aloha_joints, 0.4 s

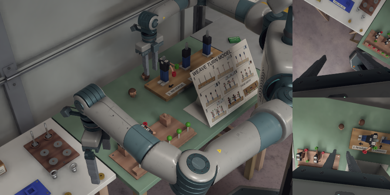R joints 88 48 -89 106 -92 90 95, 591 -269 224, 0 -1 -100, -60 -80 0, 41. L joints 101 56 -85 87 -84 105 -147, 629 428 380, 0 0 -100, 0 -100 0, 128. Torso joints 780. Base. Camera 304 1227 1357, 16 -74 -65, -98 -17 -5
[1.769, 0.972, -1.476, 1.522, -1.469, 1.832, -2.571, 1.00, 1.533, 0.839, -1.545, 1.855, -1.604, 1.578, 1.661, 0.32, 0.780, 0.000, 0.000, 0.000]

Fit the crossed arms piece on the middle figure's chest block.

[1.768, 0.973, -1.476, 1.524, -1.469, 1.830, -2.571, 1.00, 1.486, 0.501, -1.559, 1.678, -1.656, 1.549, 1.823, 0.32, 0.780, 0.000, 0.000, 0.000]
